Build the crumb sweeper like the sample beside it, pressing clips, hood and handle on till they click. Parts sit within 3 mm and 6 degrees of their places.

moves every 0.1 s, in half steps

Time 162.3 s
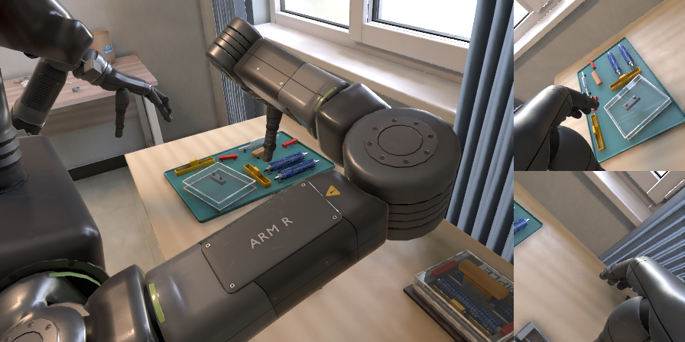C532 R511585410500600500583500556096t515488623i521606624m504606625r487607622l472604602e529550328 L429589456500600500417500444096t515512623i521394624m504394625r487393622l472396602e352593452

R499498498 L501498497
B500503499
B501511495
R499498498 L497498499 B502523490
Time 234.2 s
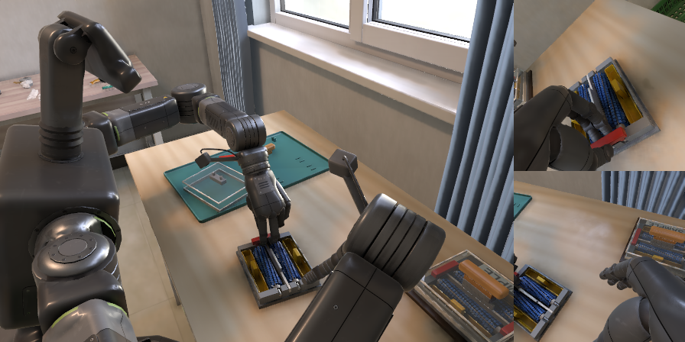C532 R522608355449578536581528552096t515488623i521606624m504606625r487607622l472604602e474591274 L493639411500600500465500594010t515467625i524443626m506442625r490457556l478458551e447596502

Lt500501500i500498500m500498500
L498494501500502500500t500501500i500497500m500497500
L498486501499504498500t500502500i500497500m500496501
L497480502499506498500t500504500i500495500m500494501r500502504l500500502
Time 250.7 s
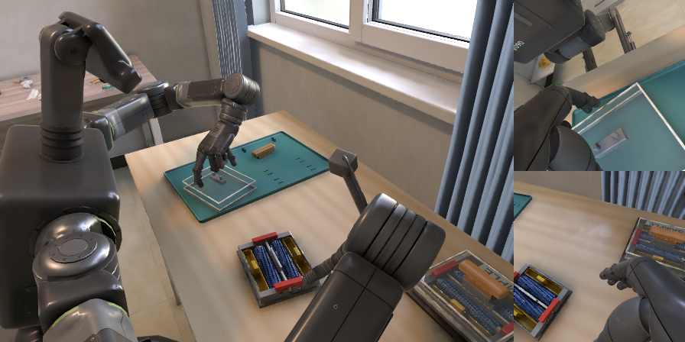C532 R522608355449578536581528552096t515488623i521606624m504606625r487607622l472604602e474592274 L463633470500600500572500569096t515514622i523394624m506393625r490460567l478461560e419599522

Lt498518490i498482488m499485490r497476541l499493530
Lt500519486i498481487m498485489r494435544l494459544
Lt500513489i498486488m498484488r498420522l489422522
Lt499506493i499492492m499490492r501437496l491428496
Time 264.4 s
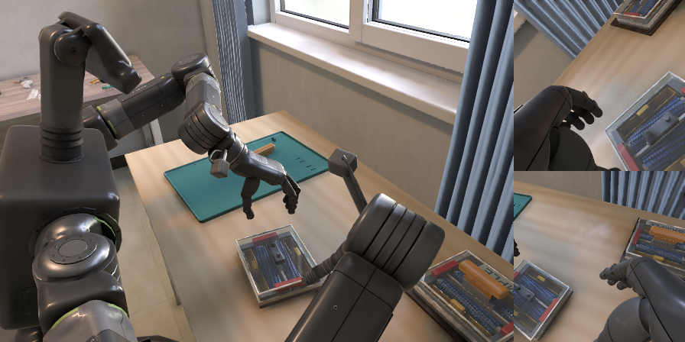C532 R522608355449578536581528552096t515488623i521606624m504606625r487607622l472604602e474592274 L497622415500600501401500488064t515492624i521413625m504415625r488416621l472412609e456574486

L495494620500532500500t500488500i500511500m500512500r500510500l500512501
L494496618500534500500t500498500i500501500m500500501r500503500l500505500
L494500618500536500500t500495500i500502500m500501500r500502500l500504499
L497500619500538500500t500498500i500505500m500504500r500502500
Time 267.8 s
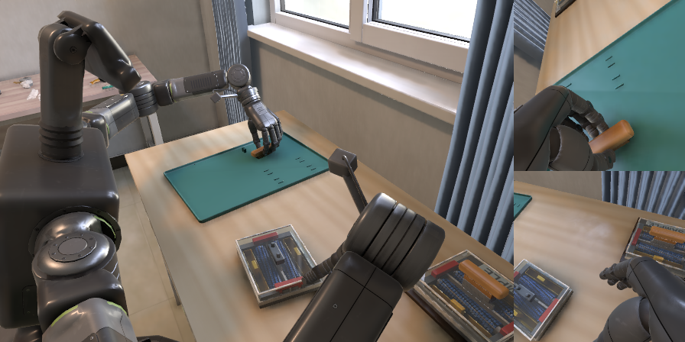C532 R522607355449578536581528552096t515488623i521606624m504606625r487607622l472604602e474591273 L493641512500600500439500579021t515473625i521438626m504436625r488438622l472438609e405599526

Li500500499m500504501r500501500l500506500
Li500499499m500504500r500499500l500505500
Lm500505500l500506500
L499490498m500503500l500505500
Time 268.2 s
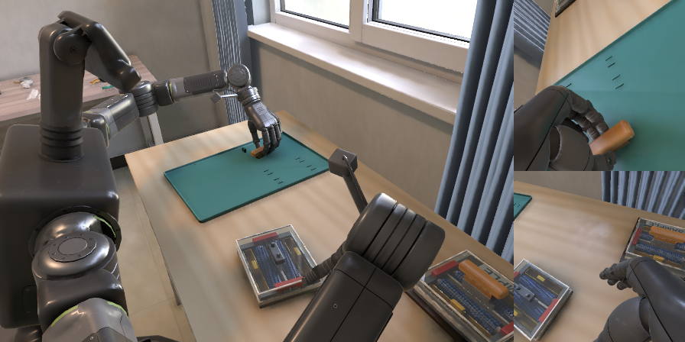C532 R522608355449578536581528552096t515488623i521606624m504606625r487607622l472604602e474591273 L493641512500600500439500579021t515475625i521438625m504440626r487438622l472445610e405599526

L499476498t500493498i500502499m500501499r500501500l500498500
L499460498500498500500t500486497i500505499m500501498r500502499
L498448497500496500500t501484496i500507498m500503498e503476501
L499440482500490500500m500505498r500502499
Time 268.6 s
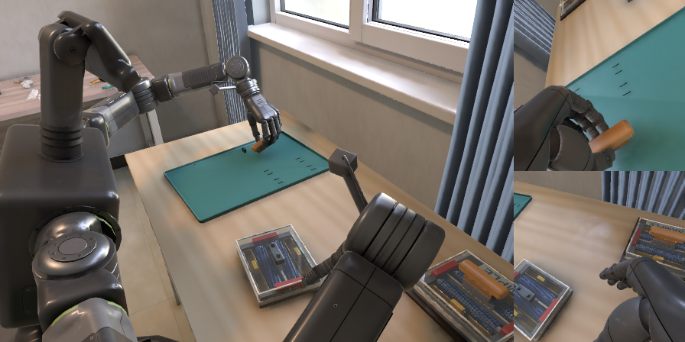C532 R522607355449578536581528552096t515488623i521606624m504606625r487607622l472604602e474591273 L493634512500600500437500578018t515471624i521438625m504439625r487439621l472442609e405597526

L500432458500484500500i500509498m500506498r500501500
L502438429500478500500l500501500
L503452405500474500500
L501472390500470500500
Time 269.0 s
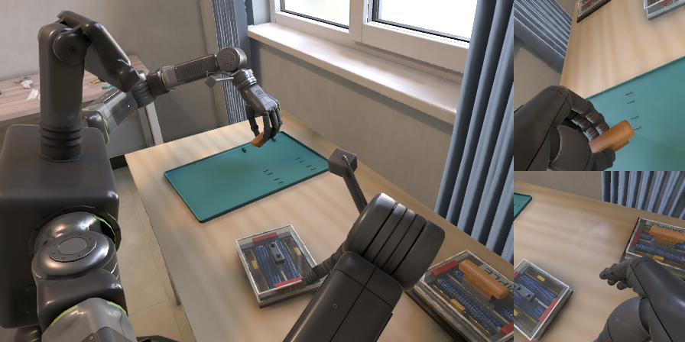C532 R522608355449578536581528552096t515488623i521606624m504606625r487607622l472604602e474591273 L494623497500600501426499567017t516471624i521439626m504440625r487440621l472443609e404592526

L502486382497468499500e511482498
L503494381497464499500e520478495
L503498381497462499500
L503496381500462500500
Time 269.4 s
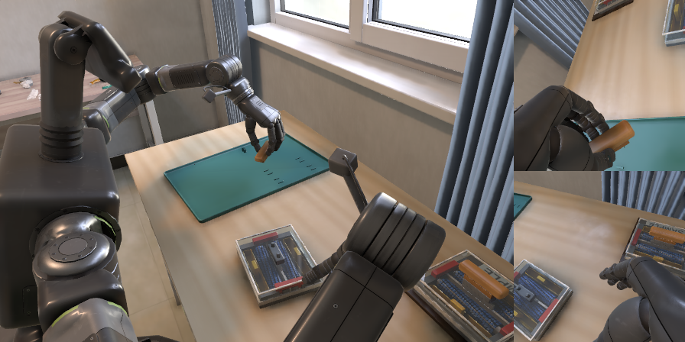C532 R522607355449578536581528552096t515488623i521606624m504606625r487607622l472604602e474591273 L495622473500600500412500547017t516471624i521439626m504440625r487440621l472443609e407588526

L502498380500460500500
L504498379499460498500
L503498381497460499500e592468454
L502498382497460499500e599464443
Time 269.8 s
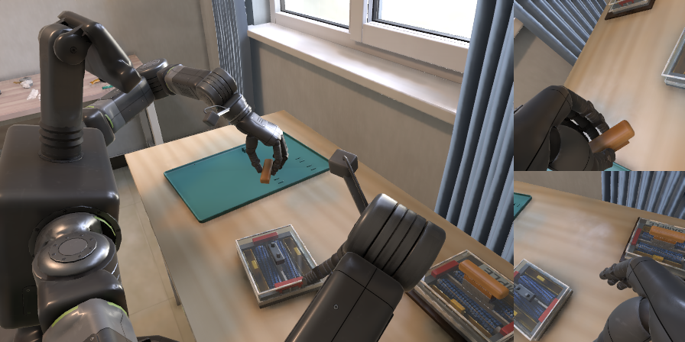C532 R522608355449578536581528552096t515488623i521606624m504606625r487607622l472604602e474591274 L497622449500600500402500522017t516471624i521439626m504440625r487440621l472443609e423583519

L502496382500460500500e607462426
L503498381500462500500e610468411
L503496381497462499500e604466398
L502498382497464499500
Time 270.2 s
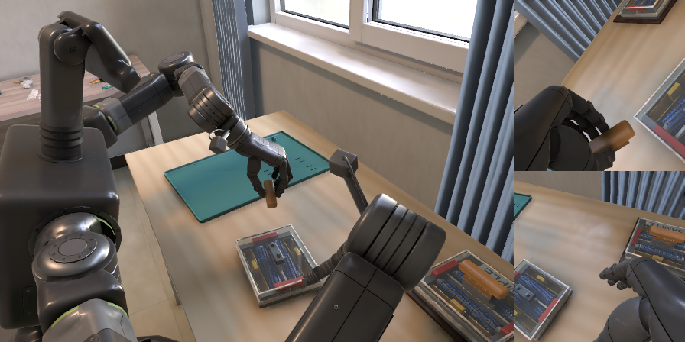C532 R522608355449578536581528552096t515488623i521606624m504606625r487607622l472604602e474591274 L498622426500600500400500496017t516471624i521439626m504440625r487440621l472443609e444576503

L502498382500466500500
L503498384500470500500
L503500389500474500500
L502506406499480498500t500487497i499509497r500502500
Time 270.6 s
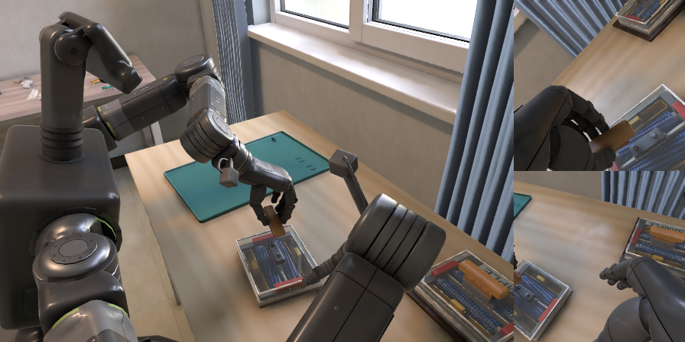C532 R522608355449578536581528552096t515488623i521606624m504606625r487607622l472604602e474592274 L499623403500600501403500476017t516471624i521439626m504440625r487440621l472443609e460572478

L499514433499486498500e527498421
L498516462499492498500
hold
hold
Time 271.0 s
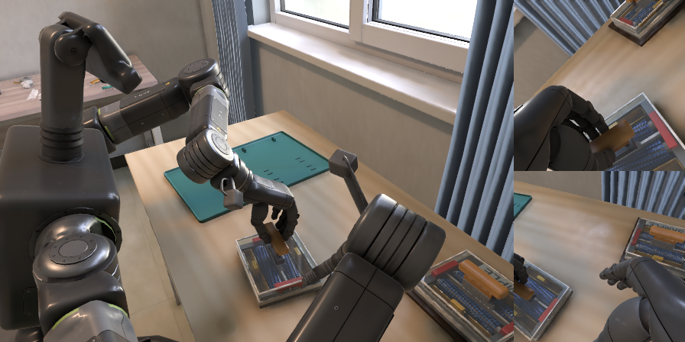C532 R522608355449578536581528552096t515488623i521606624m504606625r487607622l472604602e474592274 L499625396501600500404501471017t515472624i521439625m504440625r487441622l472443609e464572467

L498498501
hold
L497498499497500499500
L495498503490506495500
L491500505483512491500
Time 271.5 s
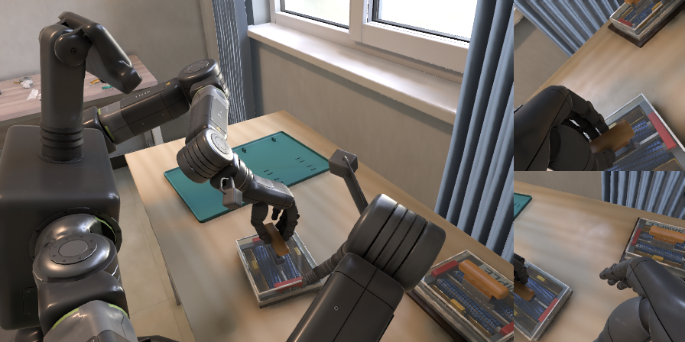C532 R522608355449578536581528552096t515488623i521606624m504606625r487607622l472604602e474592274 L499625395501600499404501471017t515472624i521439625m504440625r487441622l472443609e464573468

L491500505486510492500
L495500503
hold
L498502501
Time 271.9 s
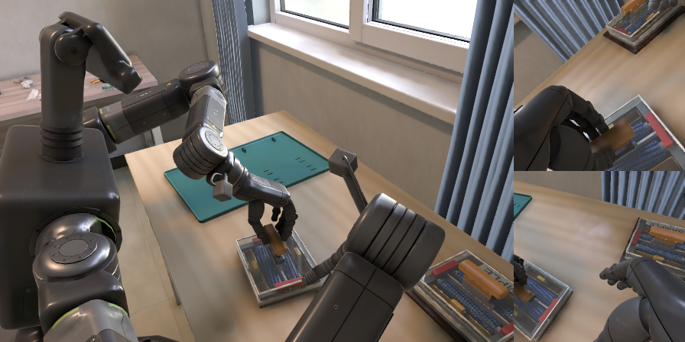C532 R522608355449578536581528552096t515488623i521606624m504606625r487607622l472604602e474592274 L499626396505599491403503476017t515472624i521439625m504440625r487441622l472443609e463575473

L498506501
L497510502
L497512502
L497512499
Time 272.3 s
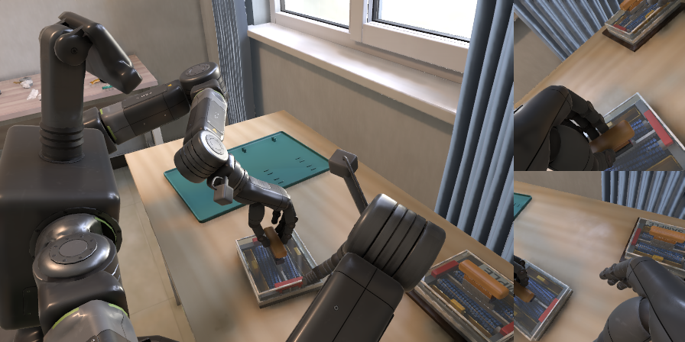C532 R522608355449578536581528552096t515488623i521606624m504606625r487607622l472604602e474592274 L499628396505600491403503476017t515472624i521439625m504440625r487441622l472443609e463576473

L497508499
hold
hold
L498500501t499489497i500506498m500503499
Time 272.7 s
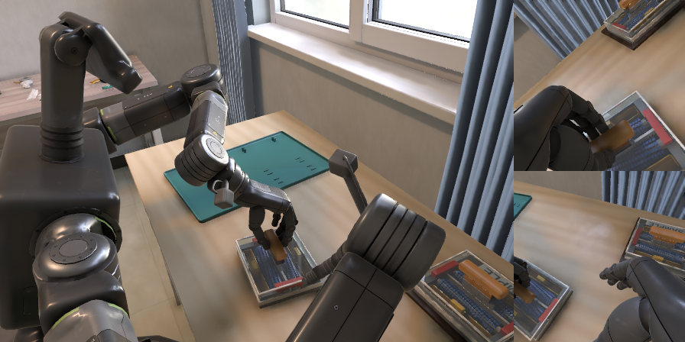C532 R522608355449578536581528552096t515488623i521606624m504606625r487607622l472604602e474592274 L499629396505599491403503476017t515472624i521439625m504440625r487441622l472443609e463577473

Lt500496499i500502499m500501499
Lt500501500i500499500m500499500r500499500l500499500
Lt500501500i500499500m500499500r500498500l500498500
L498490501504496502500t500502500i500498500m500498500r500498500l500497500
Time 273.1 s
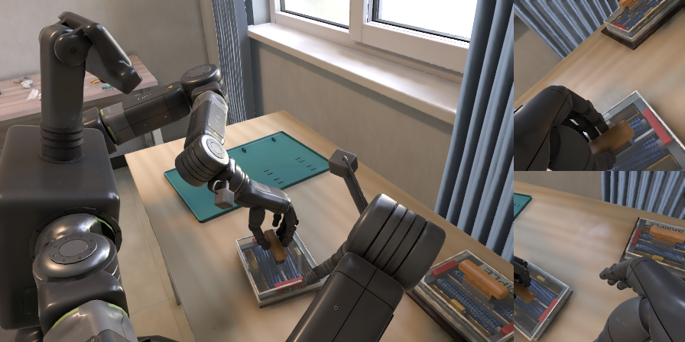C532 R522608355449578536581528552096t515488623i521606624m504606625r487607622l472604602e474592274 L499629396505600492403503476021t515474625i521438625m504439625r487439622l472442609e463577473

L497482499509492507500t500502500i500497500m500497500r500497500l500497500
L495474496511490507500t500505500i500493500m500493500r500493500l500493500
L489476493511490507500t500503500m500493500r500491500l499489500e503472463
L472484489508492505500t500501500l500491500e499464468
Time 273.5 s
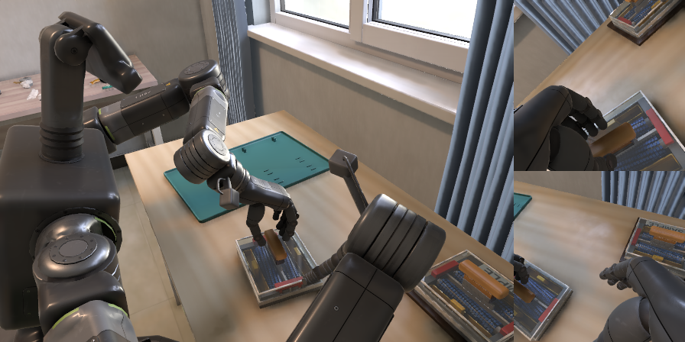C532 R522608355449578536581528552096t515488623i521606624m504606625r487607622l472604602e474592274 L497625395500600499405500470032t515478624i521431625m504431625r487431622l471432610e464573468

L460492487504496502500t500499500r500497500l501494500e493456474
L466500490
L484502496
L496512500
